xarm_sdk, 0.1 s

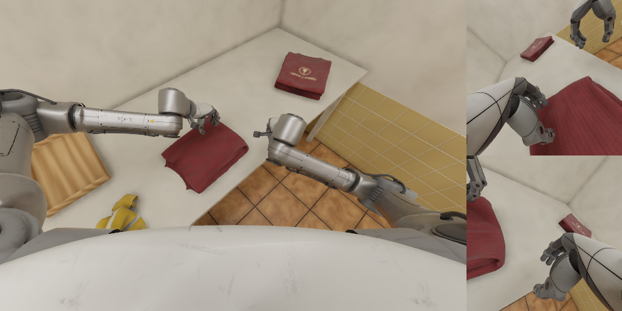R 523 -152 102, 0 0 -100, 99 -12 0, 49, tips 13 18 134, 24 84 135, 6 83 135, -11 84 131. L 581 104 107, 0 0 -100, -75 66 0, 49, tips 13 -18 134, 25 -84 135, 6 -83 135, -11 -84 131. Base. Head 0 60. Camera 121 0 676, 49 0 -87, 0 -100 0
right.set_servo_cartesian([522.6, -151.8, 102.1, -179.8, -0.2, 83.0])
right.set_gripper_position(404)
right.move_thumb(13.3, 18.2, 134.0)
right.move_index(24.4, 83.8, 135.5)
right.move_middle(6.5, 83.4, 135.3)
right.move_ring(-11.3, 84.0, 131.3)
left.set_servo_cartesian([580.8, 103.9, 107.3, 179.9, -0.1, -131.2])
left.set_gripper_position(404)
left.move_thumb(13.2, -18.1, 134.0)
left.move_index(24.8, -83.6, 135.3)
left.move_middle(6.1, -83.5, 135.3)
left.move_ring(-11.2, -83.9, 131.2)
base.move(0.0, 0.0, 0.0)
head.move(0.1, 60.3)

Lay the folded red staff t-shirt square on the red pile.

right.set_servo_cartesian([531.7, -133.9, 103.0, -179.9, 0.1, 76.0])
right.set_gripper_position(402)
right.move_thumb(13.6, 18.3, 134.0)
right.move_index(24.4, 83.4, 135.5)
right.move_middle(6.5, 83.0, 135.3)
right.move_ring(-11.3, 83.7, 131.3)
left.set_servo_cartesian([601.7, 106.4, 107.4, 180.1, -0.1, -132.5])
left.set_gripper_position(402)
left.move_thumb(13.6, -18.4, 134.1)
left.move_index(24.8, -83.5, 135.4)
left.move_middle(6.1, -83.0, 135.2)
left.move_ring(-11.1, -83.4, 131.2)
head.move(0.0, 60.3)
